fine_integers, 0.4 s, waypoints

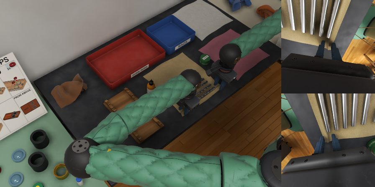R 530 -125 13, 0 0 -100, 100 0 0, 24. L 533 101 13, 0 0 -100, -100 0 0, 22. Base. Camera 106 683 1091, 46 -37 -81, -62 -78 0
52993,-12480,1320,-22220,-22181,-17,2400,53299,10114,1326,22228,-22164,4,2197,0,0,0

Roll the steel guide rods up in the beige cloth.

53278,-12490,1094,-22248,-22211,-18,1813,53531,10096,1201,22225,-22166,-1,1590,7,0,1
